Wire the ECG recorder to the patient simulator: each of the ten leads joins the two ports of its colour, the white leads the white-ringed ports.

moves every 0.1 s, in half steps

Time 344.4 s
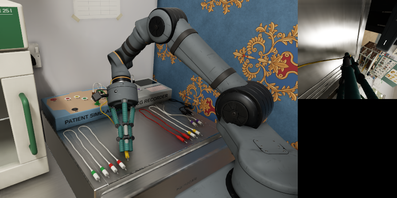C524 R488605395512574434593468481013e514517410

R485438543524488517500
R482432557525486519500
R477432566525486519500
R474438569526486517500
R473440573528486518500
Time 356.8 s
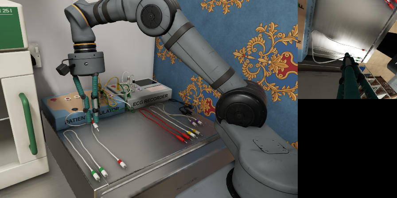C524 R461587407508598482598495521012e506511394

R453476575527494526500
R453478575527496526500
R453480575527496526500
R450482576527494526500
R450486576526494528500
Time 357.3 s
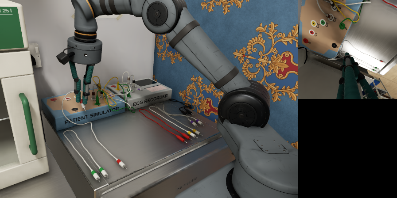C524 R448581428486599507595512527012e510510395

R450488576526496528500
R450490578526494528500e517522512
R450496576527494526500
R453502575527494526500
R457508568526496528500
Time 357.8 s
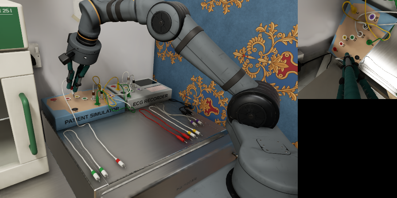C524 R435579449462588529589526537012e513515398

R464514555526496528500
R472518543525494526500
R479522529522494522500
R488524515516496516500
R496522505506498508500
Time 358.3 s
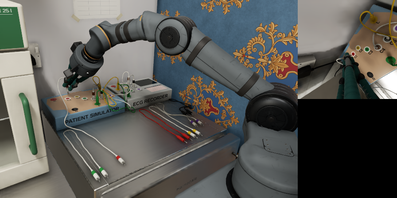C524 R428583460444570544581535547012e519523398

R500516500
hold
R500504500
hold
R500502500
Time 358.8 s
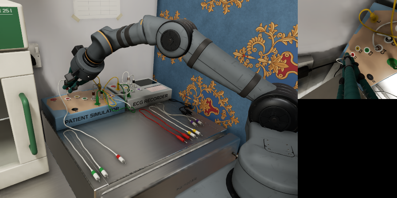C524 R428585460443570544580536547012e519524399

hold
hold
hold
hold
hold
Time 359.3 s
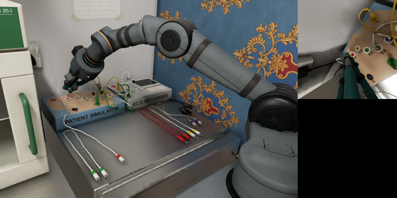C524 R428585460443570544580536547012e519524399

hold
R498506499501500503500
R497510501501500504500
R499512502
R500512500
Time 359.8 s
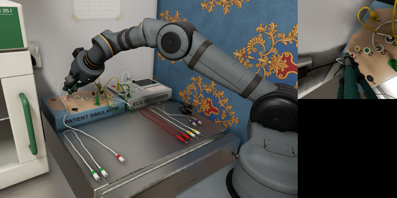C524 R427587460442569544580538547012e520526399

R501512498
R500512500
hold
hold
R500506500
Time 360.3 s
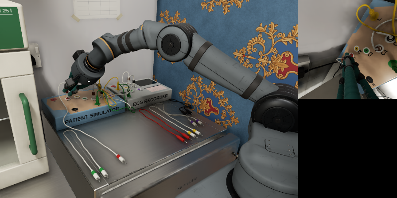C524 R427589460441568544579538547012e520527399

hold
R500508500
R500516500
R500524500
R500528500
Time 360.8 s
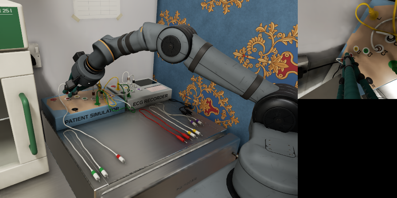C524 R427590460441567544579538548012e520528399

R501528498
R500528500
R501528503
R499522504497500497500
R497518501
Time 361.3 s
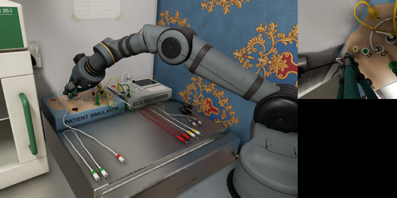C524 R427591460440567544579538548012e520529399

R498510499
R500500500
R500498500
hold
hold
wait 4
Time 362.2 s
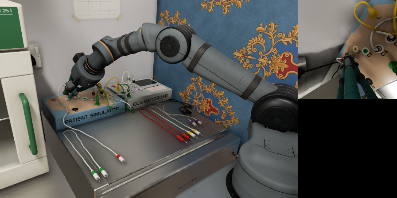C524 R427591460442568544580538547012e519528399

R500498500500500500510
R500498500500500500507
hold
hold
R506492496
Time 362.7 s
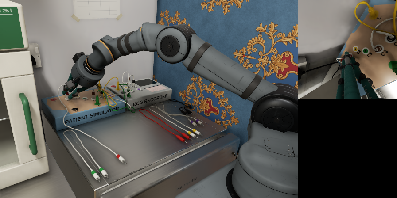C524 R427591460442568544580538547019e519528399

R515476486499500497500
R529460476493502491500e515466488
R540452465483504481500
R548452453477504475500
R552458442474504472500
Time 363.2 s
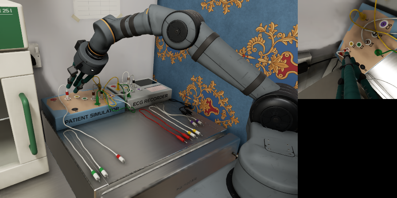C524 R436581453451579537584533542019e522517396

R556466435474504470500
R558474431474504470500
R559484427474504470500
R558492423474506470500
R559502421474506470500
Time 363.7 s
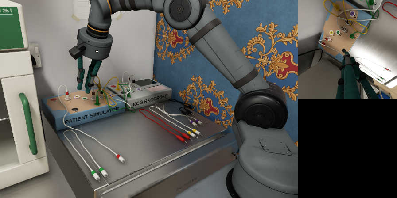C524 R451574433474595518593519532019e522505393

R557510420473504469500
R557516420473504469500
R555524422474504470500
R552530423474504470500e482508496
R552536423474504470500e479516499
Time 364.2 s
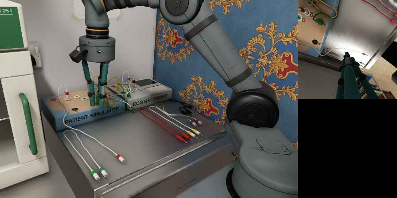C524 R466579412500600495597501526019e519504390

R548542430474504472500
R544546435474506472500
R535546447474506470500
R526544462474504470500
R517536476479502476500
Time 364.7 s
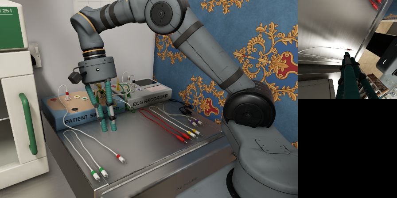C524 R477591396525592471595482524019e510510393

R509524486486502487500
R507514492492502493500
hold
R500502500
hold
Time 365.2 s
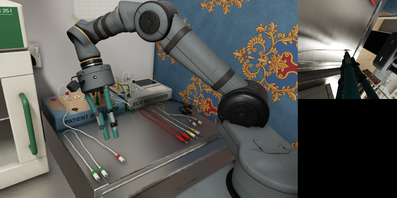C524 R478594394531588465594477524019e505514395

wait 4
R502502501
hold
hold
hold
R507514492492500493500
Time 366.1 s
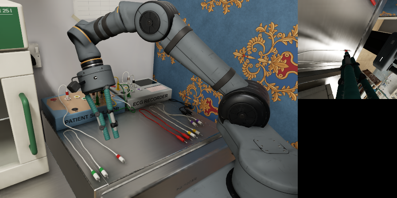C524 R478595394531588465594477524019e506514395

R513530486482502485500
R513540486477502479500
R513540486477502479500
R513536487482502485500
R511530491489502490500
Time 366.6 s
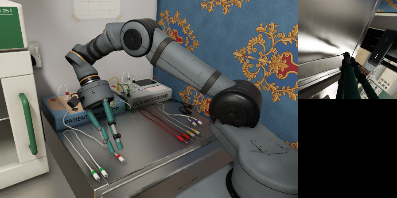C524 R482604390543574448590467528019e496526401

R506524496
R501518496498500499500
R501508498500500500500
hold
hold
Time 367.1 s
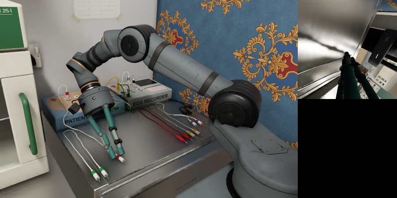C524 R483608390545572446589465528019e495529402

R500506500500500500490
R500506500500500500490
R500506500500498500490
R503502499500498500485
R503502499502500501500
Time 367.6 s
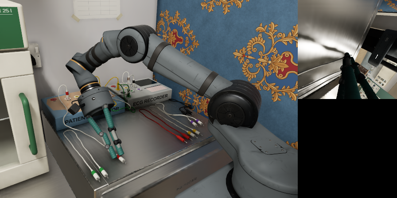C524 R482608390545572447589466529013e494530402

hold
R502502501
hold
R501494504504500501500
R500478513513502506500
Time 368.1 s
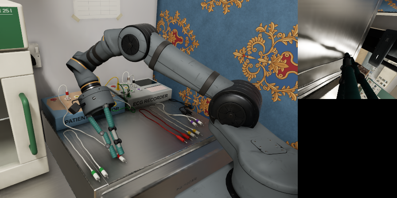C524 R483607390544574448590466527012e495529402

R498458525519506511500
R498444537527508514500
R494442553531508515500e551446486
R494442561531508515500e548456489
R495442570531508515500
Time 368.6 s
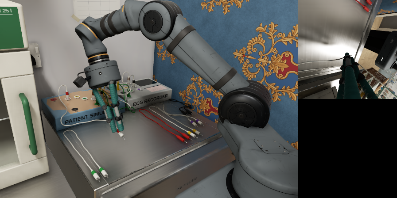C524 R481592404529590468596474512012e508514398

R495444576531508515500
R493446580531510515500
R491450586533510516500
R492450590533508516500
R494452591533508514500
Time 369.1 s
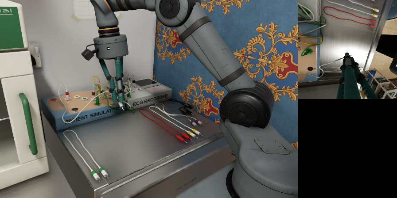C524 R480577427513599495599487497012e517505398

R493454595533508516500
R491454599531508515500
R493458601531508515500
R492462603531508515500
R494468604529506514500e512512519
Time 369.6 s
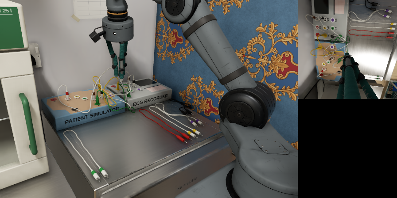C524 R478565455500597523599502487012e522504400

R494472604529506514500e511518523
R493480606529506514500
R492486609527506514500
R492498609527506514500
R491514607527506514500
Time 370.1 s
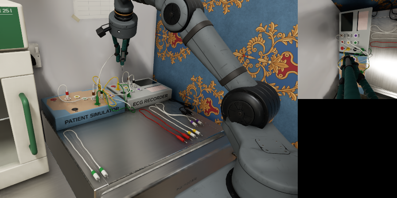C524 R477562484492588546597518484012e522510408

R493532599525506513500
R493552587523506512500
R494568568523504512500
R497574546523504512500e529564502
R498566525519504511500e526558492
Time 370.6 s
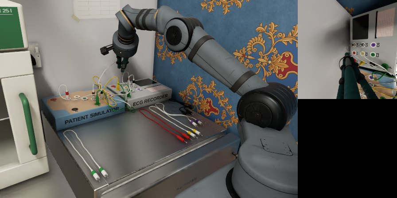C524 R476577503487575565594531483012e526524414

R499556510518502510500
R497544501513502506500
R499528497
R499514497
R500508500
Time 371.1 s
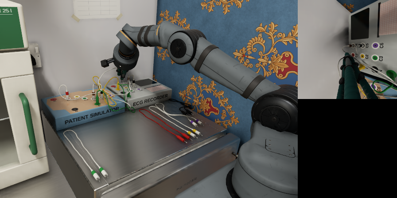C524 R475585504485570570592536484012e529532411

hold
R500502500
hold
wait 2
R498508499
R496514501
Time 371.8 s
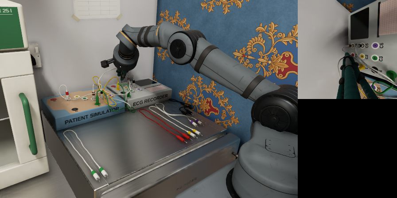C524 R475587504485570570592536484012e528533412

R495514502
R499514502
R500512500
R501512498
hold
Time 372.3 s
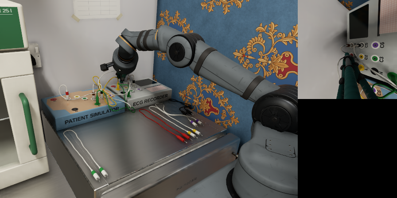C524 R475589504485569571592536484012e528534412

hold
hold
R500518500
R500528500
R500530500
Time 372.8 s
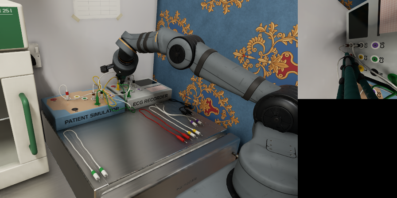C524 R475590504484568571592537485012e528536412

R498532499
R502532501
R503526503
R501524503
R499522504
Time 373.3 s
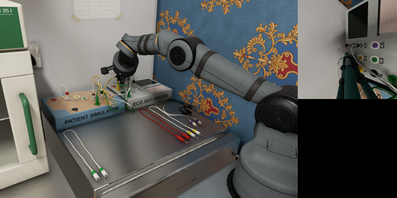C524 R475592504484568571592537485012e528537412

R499514502
R500504500
R500502500
hold
hold
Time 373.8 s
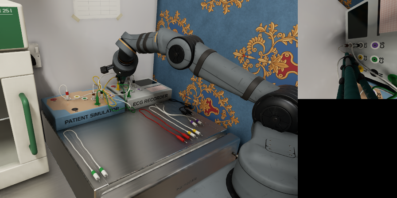C524 R475591504485569570592536484012e528536412

R500502500500500500510
R500502500500500500507
hold
hold
R501490492498500499500
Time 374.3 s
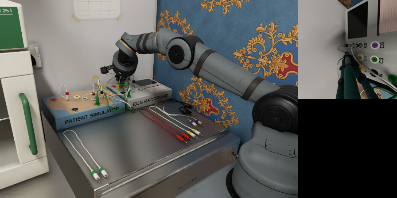C524 R475592504485570570592536484019e528536412

R503474480496500499500
R504460457489498496500
R506450434479496493500
R502450414474496491500
R501458401472496490500
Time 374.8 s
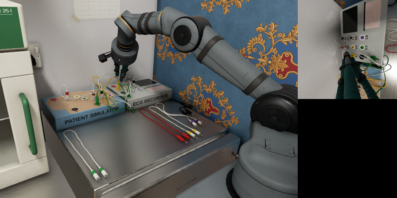C524 R475580488487580558594529482019e529522407

R496468395470496488500
R494474390470496488500
R490484389470496490500
R491490387470496490500
R491496387470496488500
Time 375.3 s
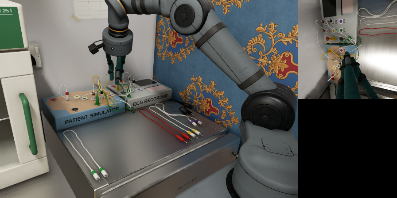C524 R473574458492593535597515481019e527510399

R489502386470496488500e472486482
R488506388470496488500e474494483
R490506389470496490500
R488510388470496490500
R486516387470496488500
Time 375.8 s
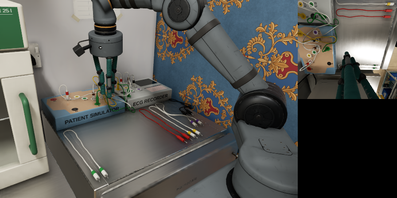C524 R470576427501600509599501483019e521507394

R486520387470496488500
R487522390470494490500
R489524390470494490500
R489528392470496490500
R488534394470496490500
